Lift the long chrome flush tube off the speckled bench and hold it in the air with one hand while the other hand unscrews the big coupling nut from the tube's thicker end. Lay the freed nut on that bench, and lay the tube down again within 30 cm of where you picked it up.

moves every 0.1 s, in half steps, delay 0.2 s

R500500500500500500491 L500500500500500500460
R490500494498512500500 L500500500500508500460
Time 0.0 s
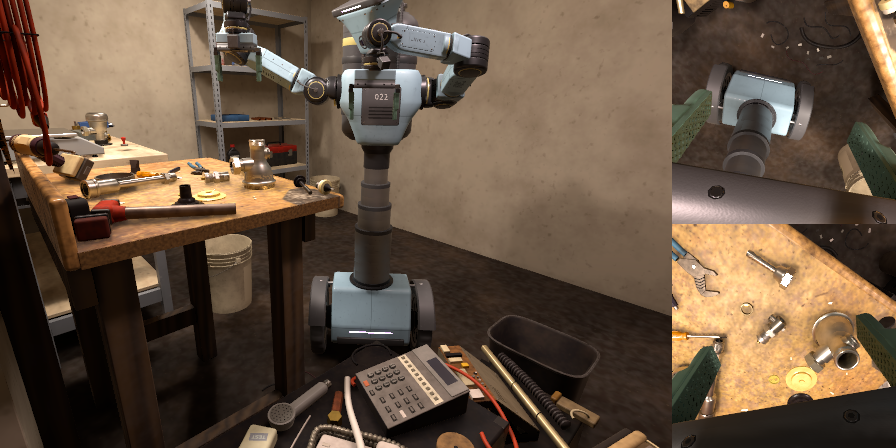C519 R428488559500600500600500495110e412457629 L528514526500600499400500506110e599471545

R476502483495528503489 L500500500500522500460
R463504473491546504500 L500500500500534500470
R456508469489562505491 L500500500500540500500
R454510467484576503500 L500500500500544500500
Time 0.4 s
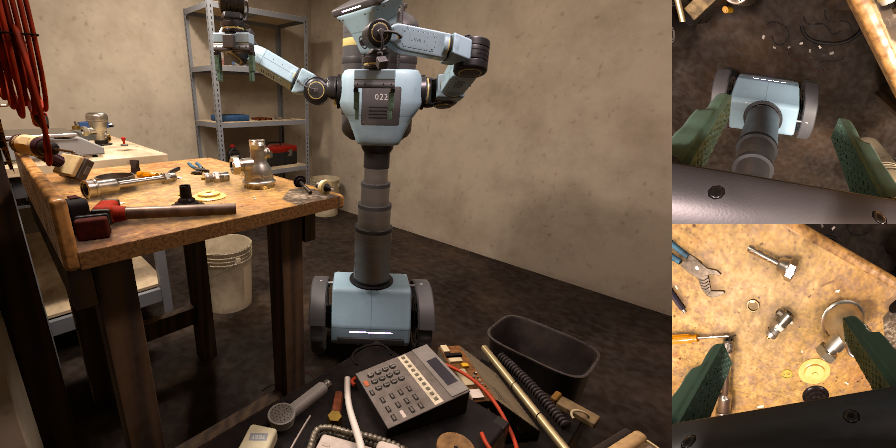C519 R423489556498600496597501475091e412457628 L528514526500600499402500521067e599471545

R451514466480588502490 L500500500500548500500
R451516464475594499500 L500500500500552500500
R451520464475596497491 L498500500500556500500
R453522465472594494500 L500500500500560500500e500500500
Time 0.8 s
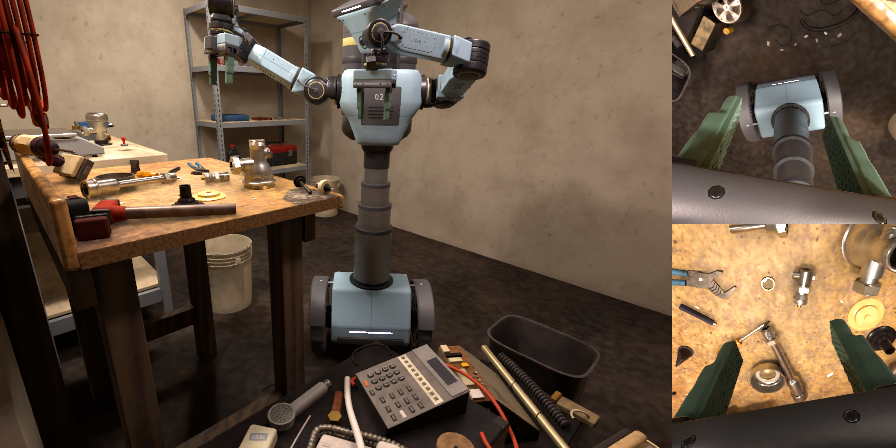C519 R413492548491599486563494422072e413456629 L528514526499600499416500554066e599473545

R456522469469594490490 L500500500500562500500
R458524468468594486500 L500500500500564500500
R458526468466592485491 L500500500500564500500
R458528468466592483500 L500500500500566500500
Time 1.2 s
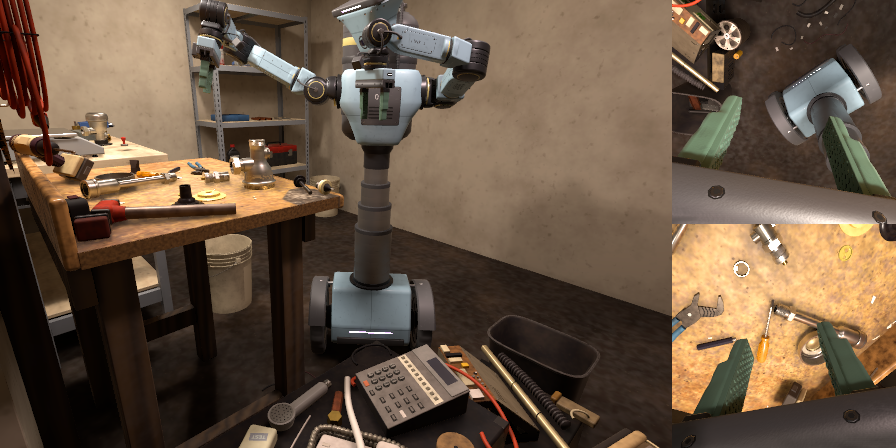C519 R403497541484595473496472404053e412457629 L528514527499600499449500586066e599474544

R459530470463590480492 L500500500500568500500
R456532469460588476500 L500502500500568500500
R458534468459586472500 L500500500500566500500e500500500
R458538468459586470500 L500500500500564500500
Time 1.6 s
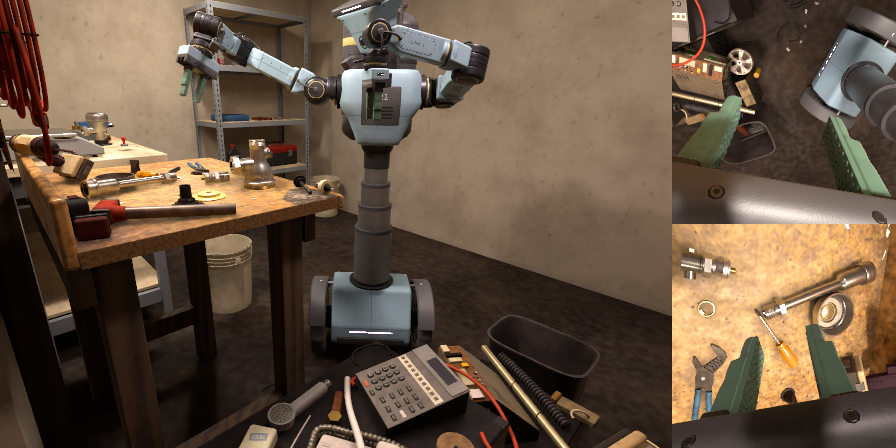C519 R394503534476589462434456439036e411460629 L528514526499600500497500600066e599477544

R456542469456584469500 L500500500500562500500
R454548467454580467500 L500500500500562500500e503486503
R453552465453578465500 L500500500498560500500
R454558467457570464500 L500498500498556500500
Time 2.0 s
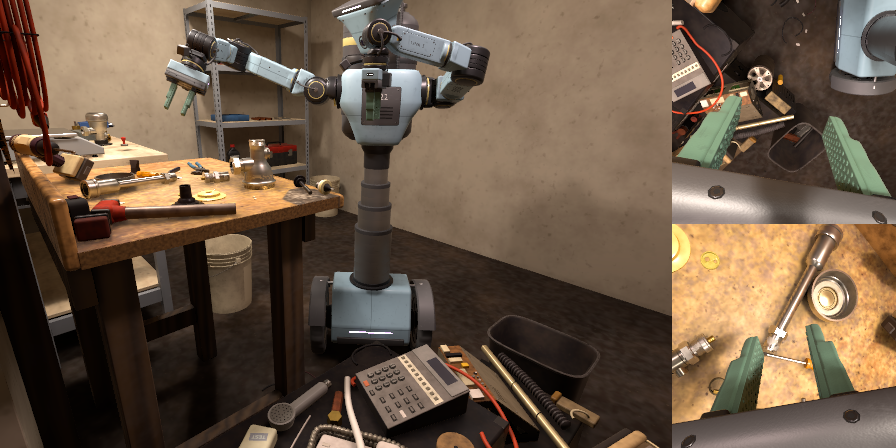C519 R385511528470583452407464496036e409464628 L528514527499600500538500592066e599477544

R456560467460560468500 L500500500500554500500
R459560472470542476500 L500502498500550500500e500500500
R464556477485522487500 L500500500500546500500
R472546484495508497500 L500498502500542500500
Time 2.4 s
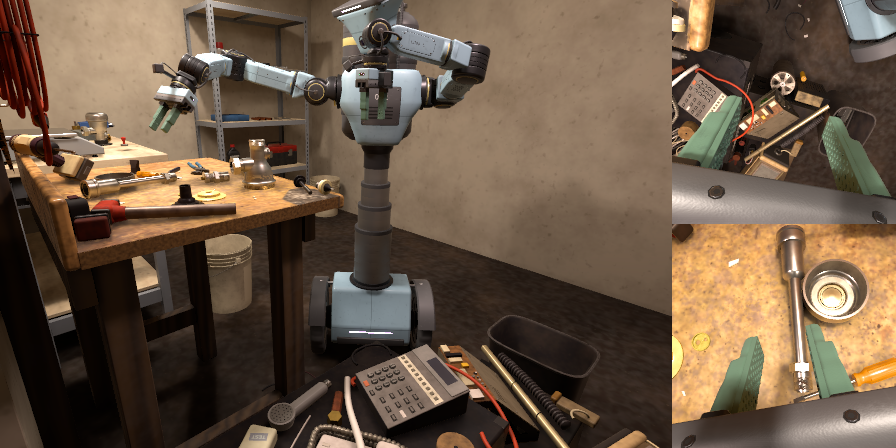C519 R374525520465575444414497550036e406475624 L528514526499600499576501565066e599476544

R481536488498502500500 L500500500500536500500
R488522490 L500502500500524500500
L500500500500510500500
R500500500
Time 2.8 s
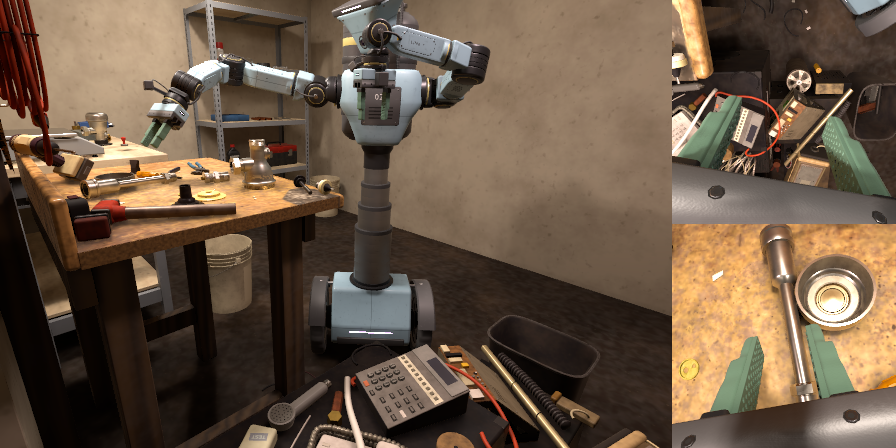C519 R370533517464574443416500554036e406477620 L528514526499600499590501544066e599476544

hold
hold
R498512498
R495530495
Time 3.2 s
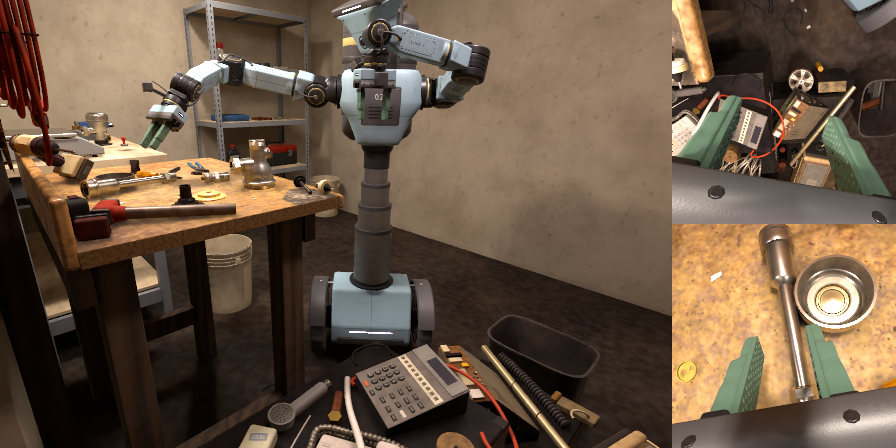C519 R370534516464574443416500553036e406477619 L528514526499600499591501542066e599476544

R492548492
R489562488
R489566488500502500500
R492564490
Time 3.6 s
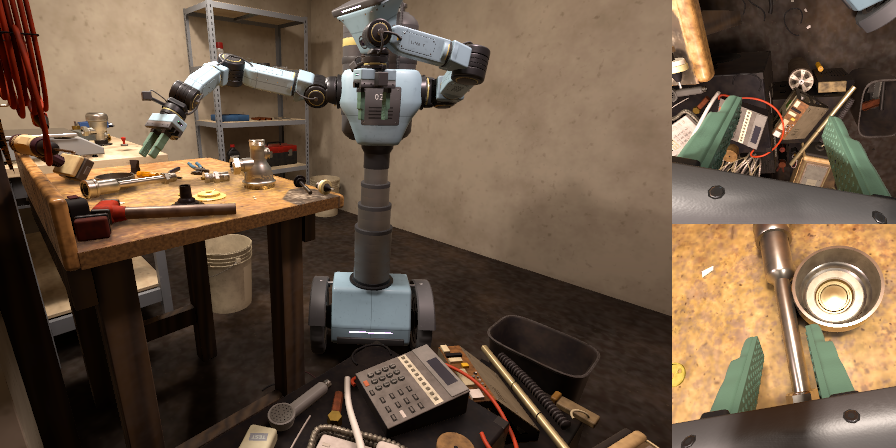C519 R368543515464574443416500553036e406478614 L528514526499600499591501542066e599476544

R494554491
R494544493
R497532495
R497524497
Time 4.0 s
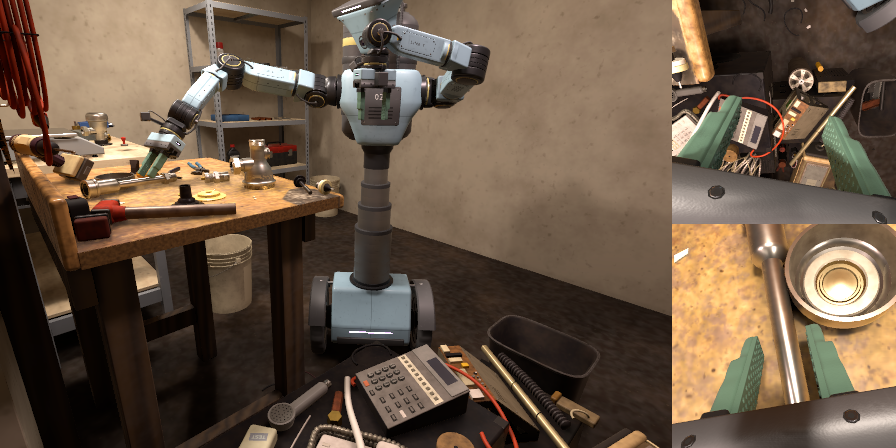C519 R367555513464574443416500554036e408479608 L528514526499600499591501543066e599476544

R498514498
hold
hold
R500500500500500500465
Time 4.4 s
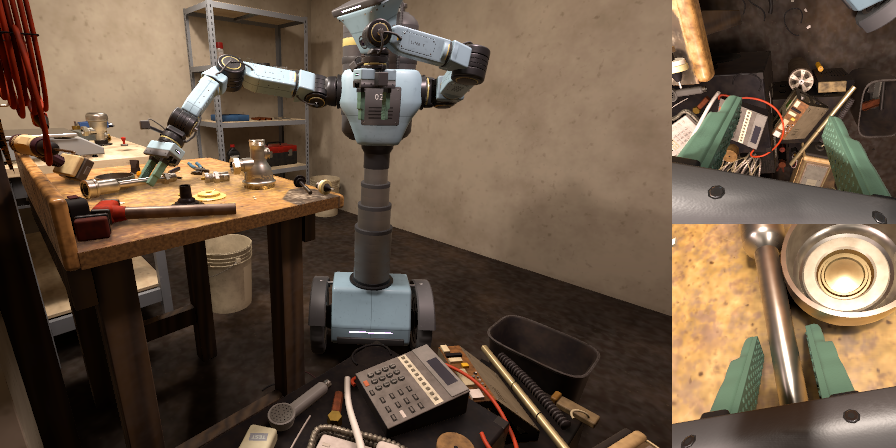C519 R366559512464574443416500554036e408481604 L528514526499600499591501543066e599476544

hold
hold
hold
hold
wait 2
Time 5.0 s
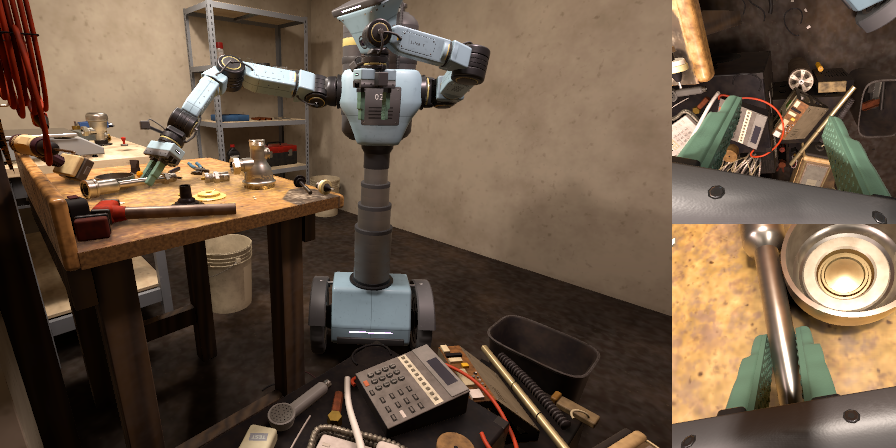C519 R366559512464574443416500554020e408481604 L528514526499600499591501543066e599476544

hold
R502484502 L491494506499512504500
R505466505 L482488512496524509500
R510440506 L477484517490532512500
R516424509500498502500 L477484517487540515500
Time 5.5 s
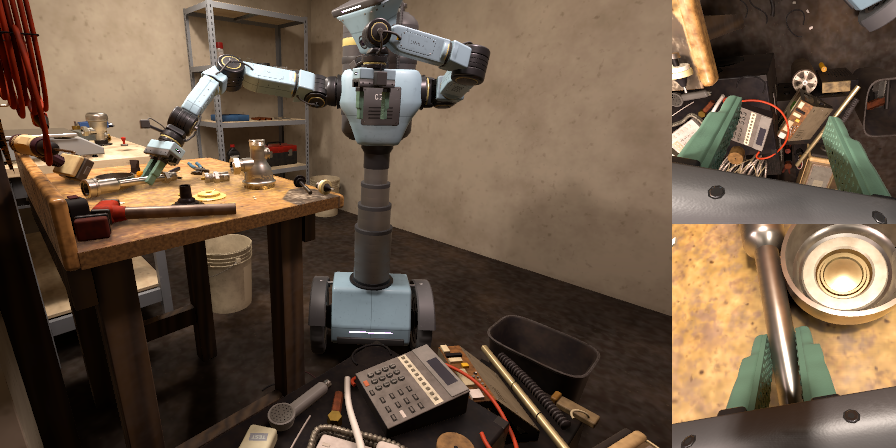C519 R366558512464574444416500554020e408480604 L526513527497600499593503537066e599476544

R531408510507482503500 L474480520485548518500
R545404511515464501500 L472478523482554518500e518498500
R557414510518448500500 L471476525476560520500
R563428509520436500500 L471474525470562521500
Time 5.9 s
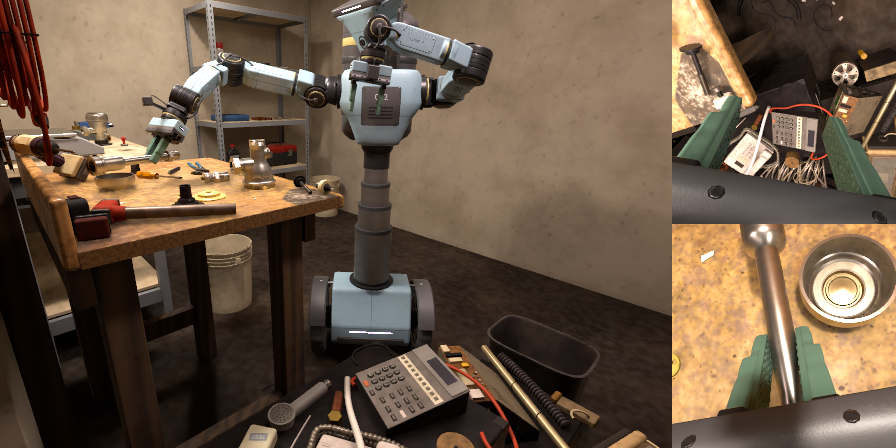C519 R373538515471578444409497542020e406476616 L520508532482598490598518499066e601476544

R565444508518430500500 L469474525467564519500
R565454506514428499500 L471474525463564516500
R565464506510428498500 L473474524458562515500
R564468504505426497500 L472474523456560514500
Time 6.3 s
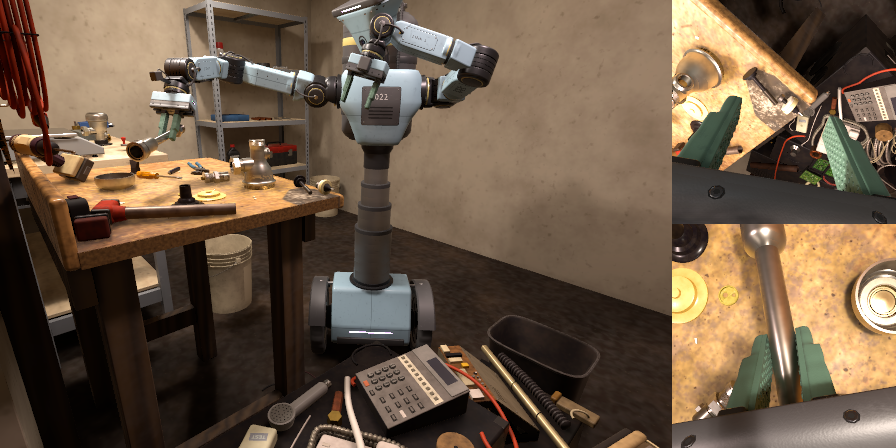C519 R385527517496585448400494499020e406476619 L514503537464591481586524454066e604477544

R564472504499428496500 L474476520454556512500
R564474504494428493500 L474476520451554511500e515498501
R565476506492428492500 L474476520447552510500
R565478506488430490500 L473476518444550508500
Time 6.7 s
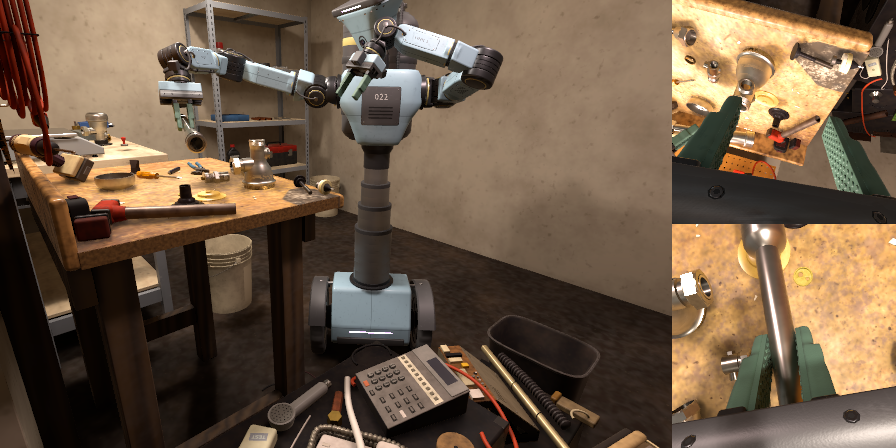C519 R399521519525587457416497446020e407474615 L508498542445579472554508416066e607479543

R567478506483432487500 L473478516442546505500
R567478506481432486500 L473478516440542505500
R567480506478434482500 L472478514440538505500
R569478505473436481500 L474482512441534503500
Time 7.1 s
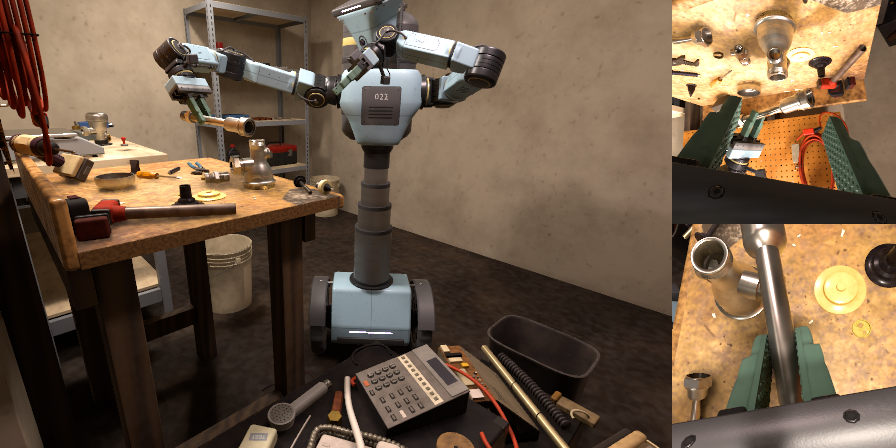C519 R414516520552580470455496411020e408473609 L502493545430562464521470407066e609478544

R569474507471440480500 L474484510445530502500
R570472509469444478500 L475488508449524501500e502468508
R565472508470450476500 L478490503455518502500e503446516
R559470507472458477500 L480492500459516501500e500442518
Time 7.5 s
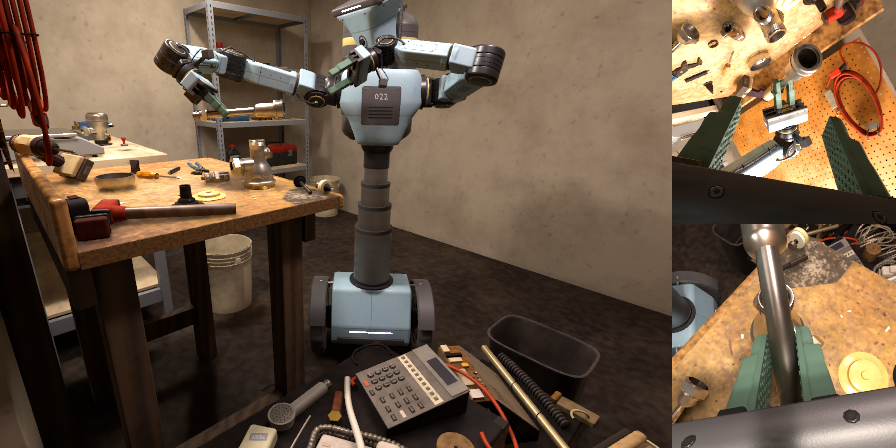C519 R431511522575565488504476403020e411475601 L495489548419542459500429429066e610474544

R551470507475468481500e507492486 L479494496463512500500e493456514
R544472507480474484500e508486490 L479496496469510501500e488468511
R536474506485480487500e506492490 L483500496475508499500e488472511
R529478504490486490500 L486500493482506500500e488474511
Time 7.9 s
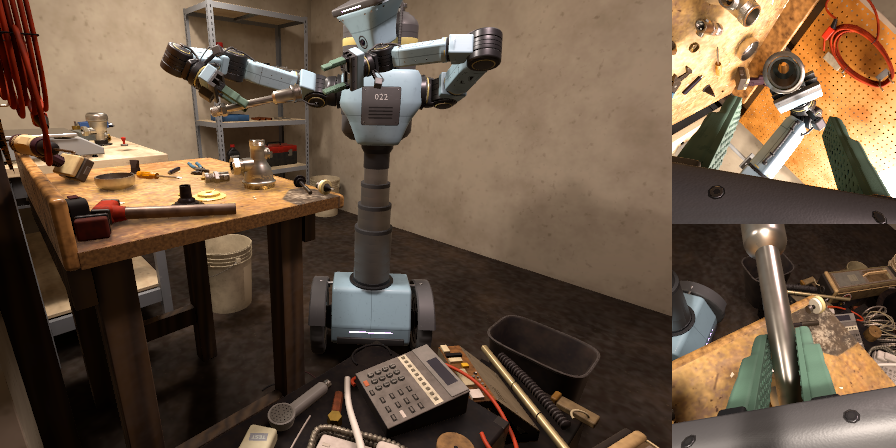C519 R441506524585553497523459412020e412474598 L491487548415531457494414450066e609465547

R515488501494494493500 L491500496490502500500e493486506
R504496501 Le497494503
hold
hold
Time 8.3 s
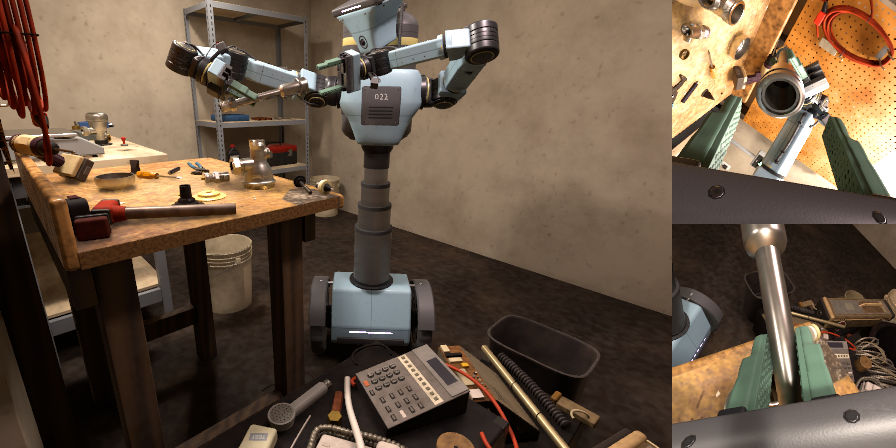C519 R446502524588548502528451417020e413473597 L488487547414526457492408460066e607461549

L487506497493502497500e486492503
R500498500502500498500 L469512490487506497500e469480509
L458514485485506495500e460476513
L455514483485506495500e456478514
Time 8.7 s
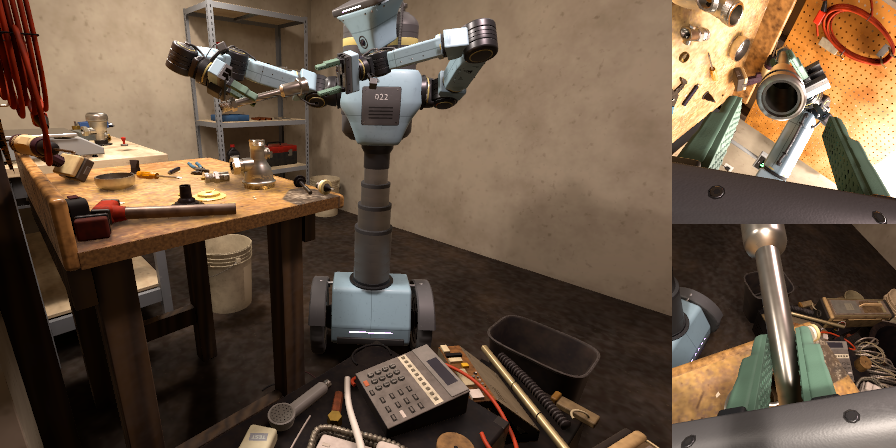C519 R447502524588548502528451417020e413473597 L487488546414526457491407464066e605460550

L460512484487504497500e458482513
L468508485491502498500e464482514
L475506487496502499500e472486512
L482504492e479490509
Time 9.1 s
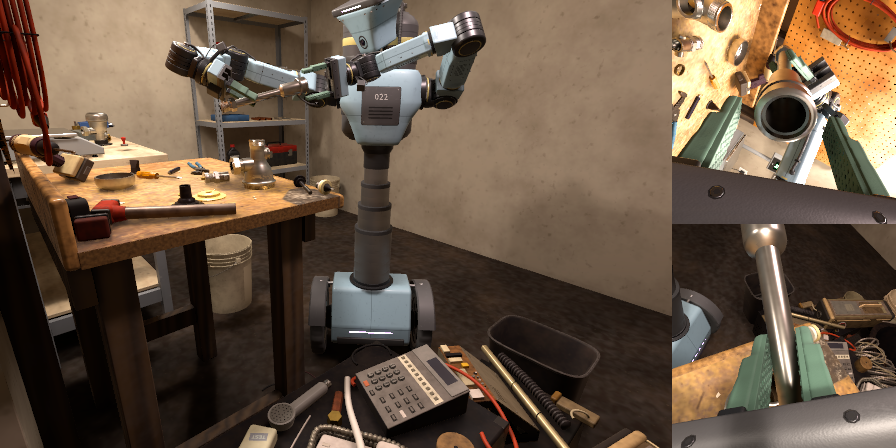C519 R446502524588547502528452417020e413473597 L477491542413524457487404474066e594454553

L491502496498500500500
hold
hold
L500500500500500500460
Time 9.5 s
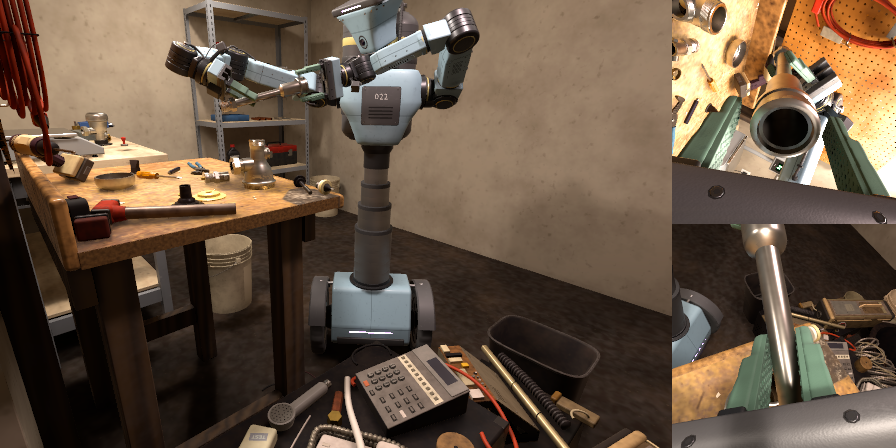C519 R446502524588547502528452417020e413473597 L474492541413523457486404476066e591453554

L500500500500500500460
L500500500500500500460
L500500500500500500460
L500500500500500500490
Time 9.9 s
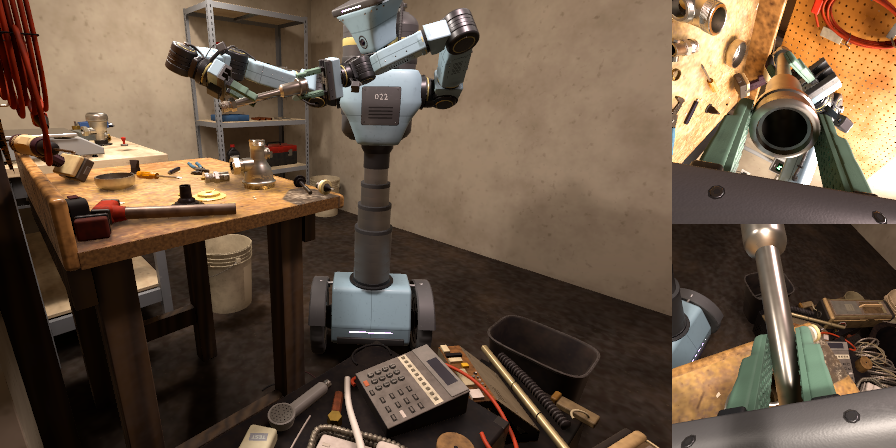C519 R446502524588547502528452417020e413473597 L474492540413523457486404476048e591453554

L500500500500500500490
L500500502500500500490
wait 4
R500498500500500500532
hold
R500500500 L500498500
hold
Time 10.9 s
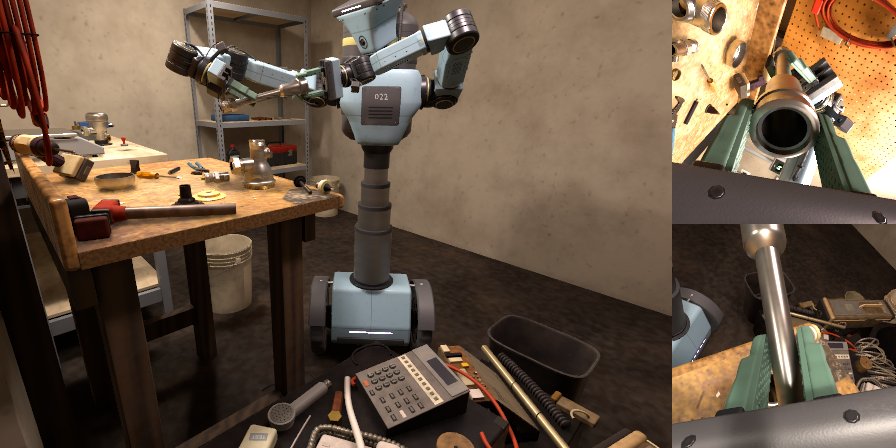C519 R446502524588548502528451417029e413473597 L474493541413524458486404475047e591453554

hold
hold
R505500503499504504500
R511498506495508513500
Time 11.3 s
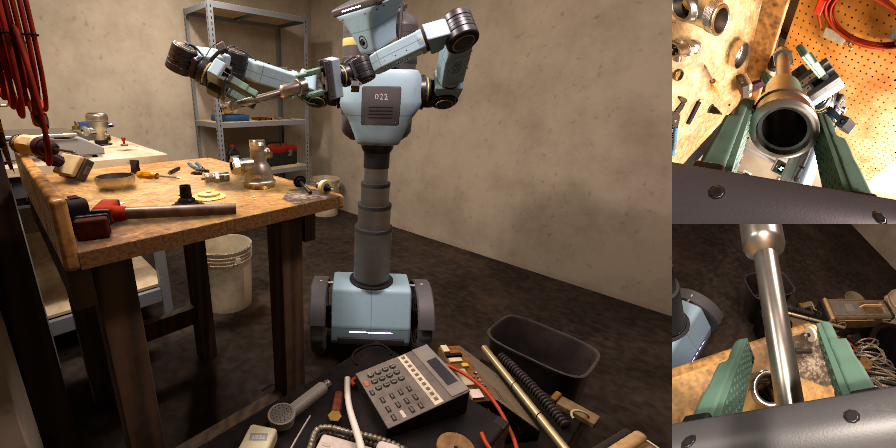C519 R446502524588547502528452417052e413473597 L474492541413524458485404475047e591452554

R525496511493514524500
R538492516492518530500
R547490520489518533500 L502498500
R554488523487520536500
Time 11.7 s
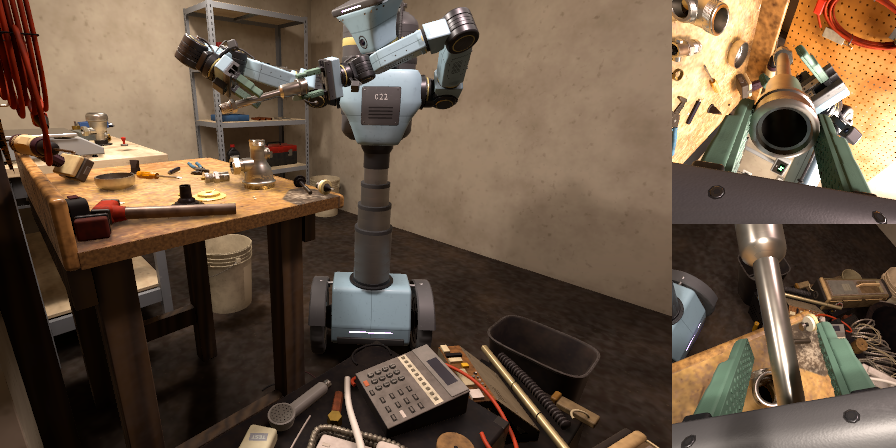C519 R452501527579561491528452417052e410471606 L474492541413524458485404475047e591452554

R557486524489520533500
R555484527490516529500
R550486524492512520500
R543490519496508511500
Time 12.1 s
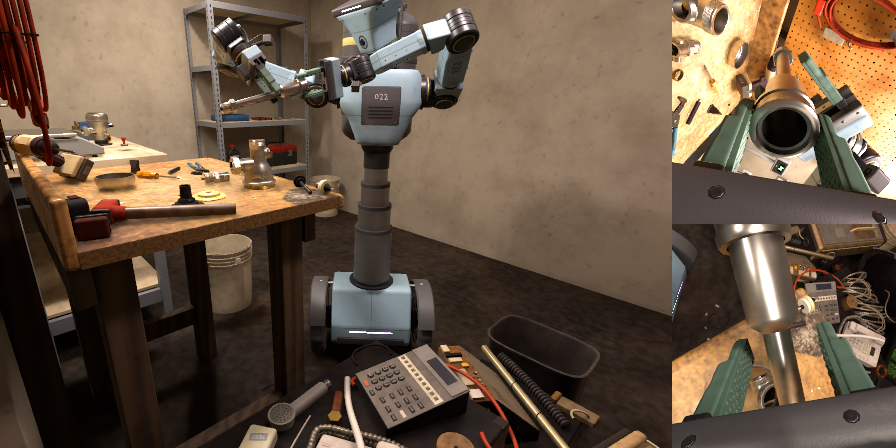C519 R462499531562575477528452417052e408470615 L474492541413524458485404475047e591452554

R530494514499502504460
R514496507500500502460
R504498501502500500460
R500500500
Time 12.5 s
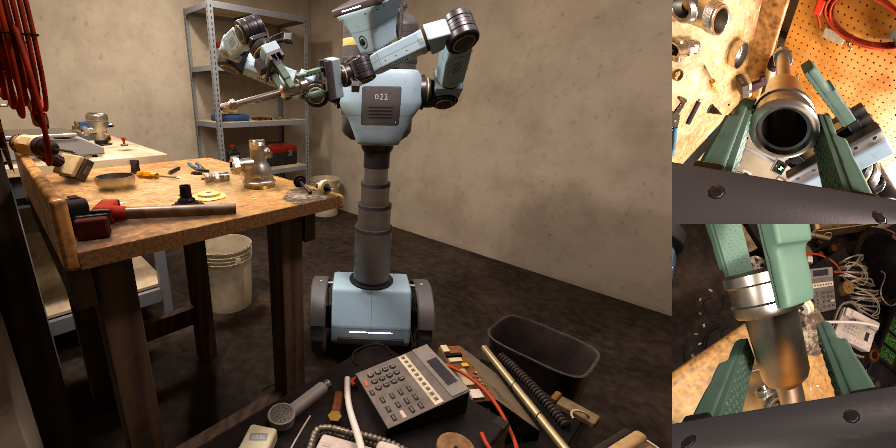C519 R470497535554579472528452417052e409466618 L474492541413524458485404475047e591452554

hold
hold
R500500502500500500460
R502498500498500500463
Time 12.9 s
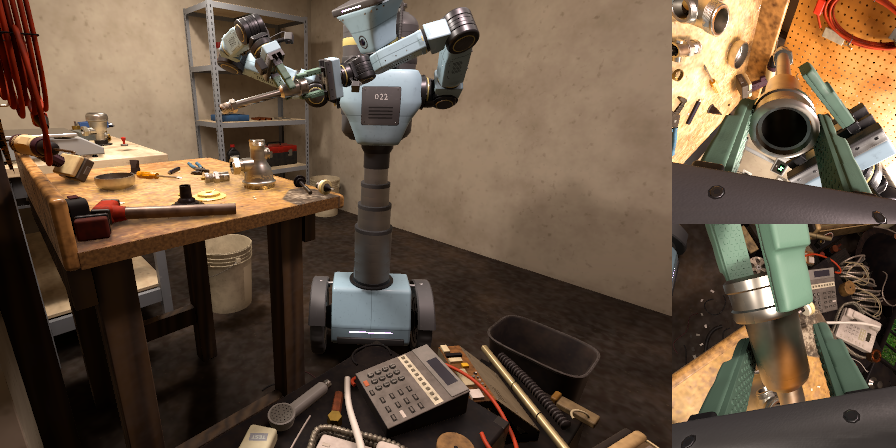C519 R470497535555579473528452417037e409466618 L474492540413524457486404475047e591452554

hold
hold
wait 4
L498500502525494513500
L498500502553488525500
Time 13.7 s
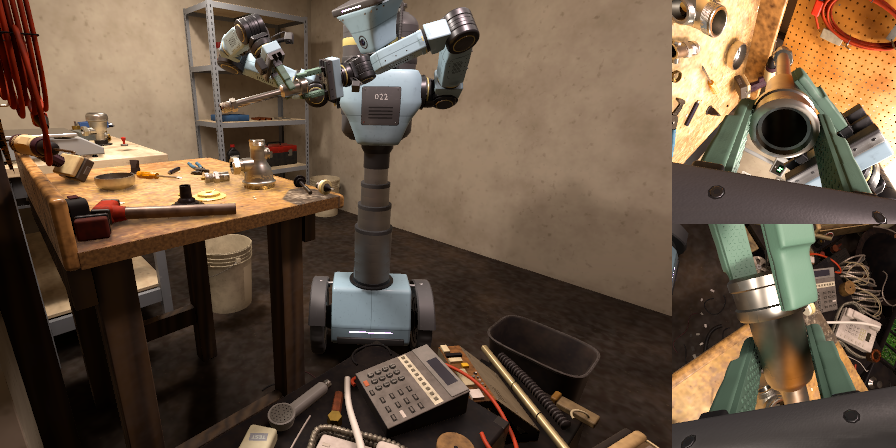C519 R470497535554579472528452417037e409466618 L474492540413524457486404476047e591452554

L500500500574480537500
L500500500590476546500
R500498500 L498500502597474548500
L498502502599474548500e501608469
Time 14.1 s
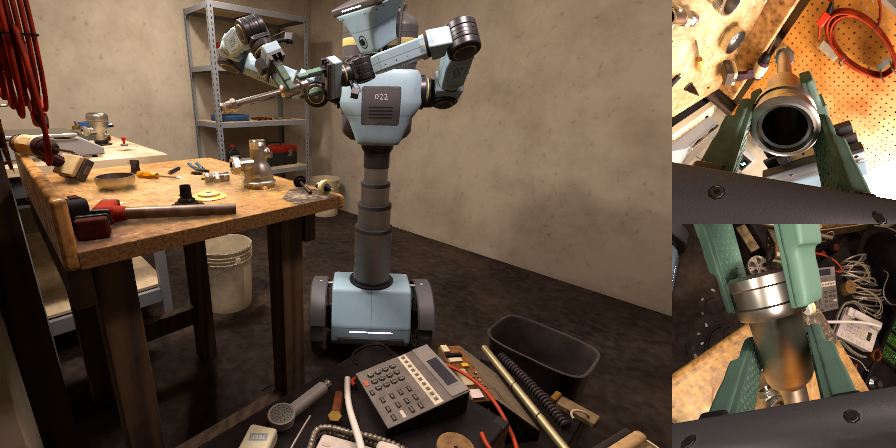C519 R470497535554580473528452417037e409466618 L474492540413524457509422438047e594465548

L499502504599476548500
L499502504597476548500
L499502504597476548500
L497502507596476546500
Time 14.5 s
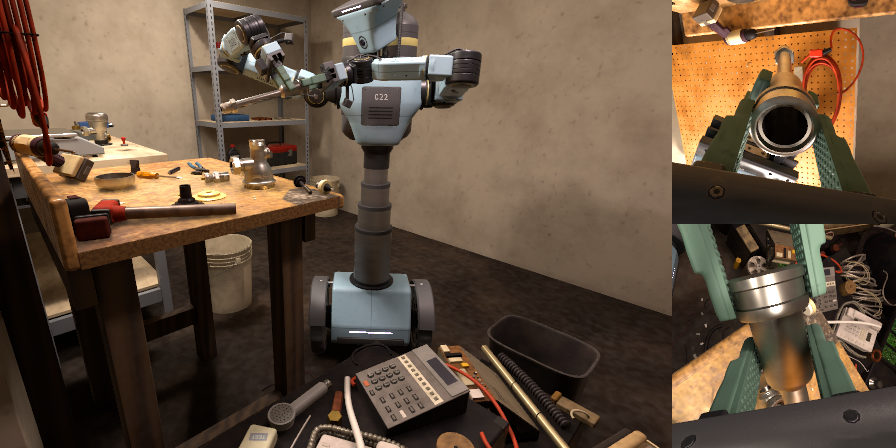C519 R470497535554579472528452417037e409467618 L474492540413524456543492410047e593488543

L497502507597478548500
L497502507597478548500e466608522
L496502509597478548500
L496500509597478548500
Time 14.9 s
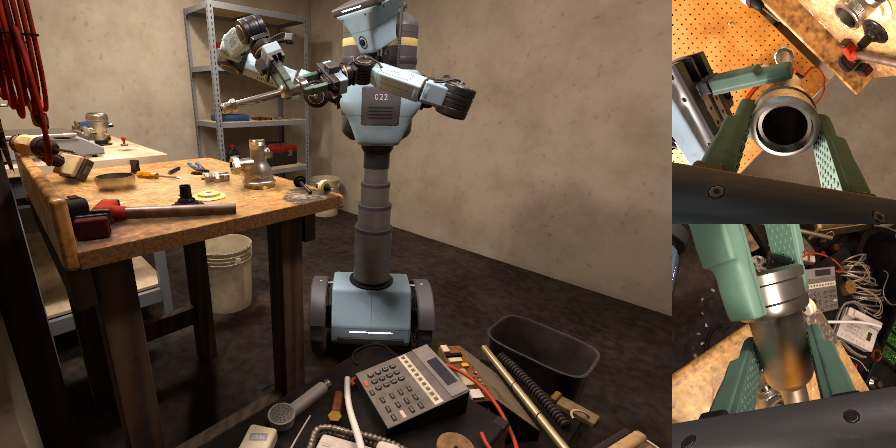C519 R470497535554580473528452417037e409467618 L475492540413524456549559435047e590504543

L496500509599478548500
L496498509597478548500
L496498509597476550500e460556542
L496498509597476548500e478524521
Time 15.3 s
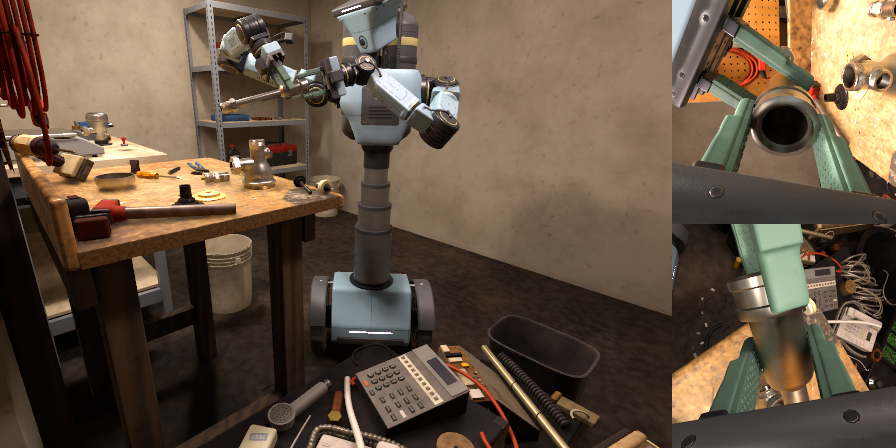C519 R470497535554579473528452417037e409466618 L475492540413524456520597513047e578528554

L495498507597476548500e495506505
L495496507597476548500e498502502
L495496507595476549500e502498498
L495496507597476550500e502498498
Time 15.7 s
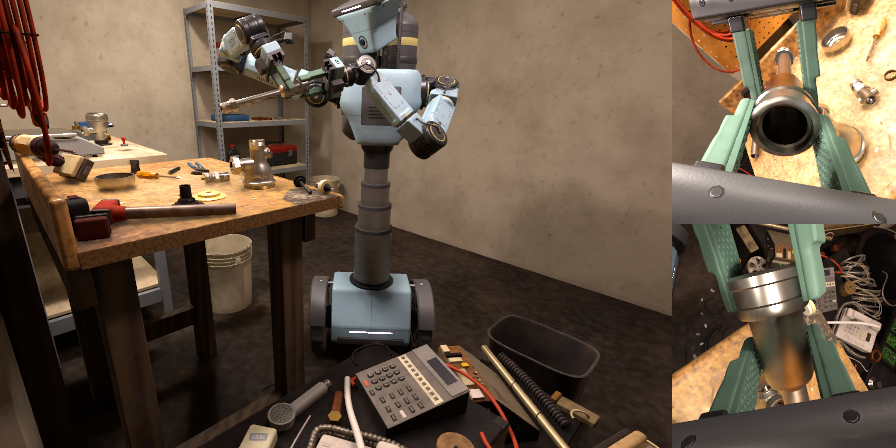C519 R470497535554579472528452417037e409466618 L475492540413524456480563575046e576532556

L497496507595476549500e500500500
L497496507595476549500e498498500
L497496505597474550500e498502502
L497496505597476550500e500500500
